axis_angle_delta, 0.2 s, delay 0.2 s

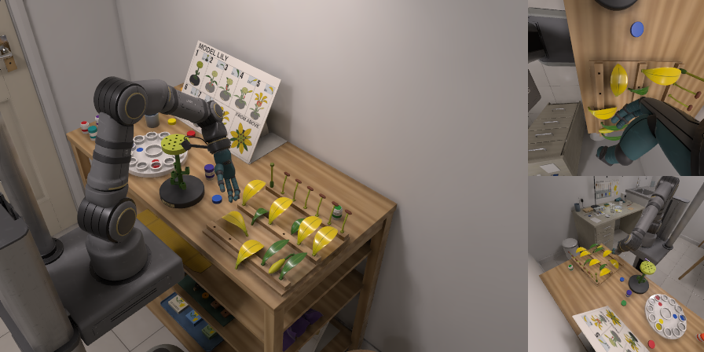R 358 -63 171, -58 -76 -27, 49 -6 -87, 42, tips 13 12 104, 17 67 106, 3 67 105. Base. Camera -242 -806 1022, 54 55 -64, 71 -70 0

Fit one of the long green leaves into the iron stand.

position: 3.2 -3.7 -3.6; rotation: 0.43 0.61 -0.66 22.1; gripper: 4.2; thumb: 0.0 0.0 0.0; index: 0.0 0.0 0.0; middle: 0.0 0.1 0.0
base: 0.0 0.0 0.0
